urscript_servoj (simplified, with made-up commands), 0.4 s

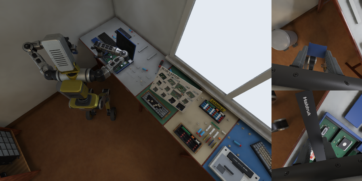R joints 89 45 -84 117 85 -92 -19, 411 -151 103, 14 0 -99, 99 1 14, 31. L joints 121 42 -109 117 100 -79 71, 415 149 166, 21 0 -98, 1 -100 0, 46. Torso joints 292. Base. Camera -530 -584 1268, 41 4 -91, 3 -100 -2
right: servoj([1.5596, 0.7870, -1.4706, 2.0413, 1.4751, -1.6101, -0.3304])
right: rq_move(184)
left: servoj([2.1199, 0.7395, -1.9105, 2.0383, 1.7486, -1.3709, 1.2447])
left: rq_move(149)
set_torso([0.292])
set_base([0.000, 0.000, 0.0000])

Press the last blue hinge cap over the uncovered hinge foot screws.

right: servoj([1.5597, 0.7878, -1.4706, 2.0418, 1.4754, -1.6105, -0.3306])
right: rq_move(255)
left: servoj([2.1207, 0.7393, -1.9102, 2.0401, 1.7477, -1.3703, 1.2466])
left: rq_move(172)
set_base([0.049, -0.007, -0.2555])
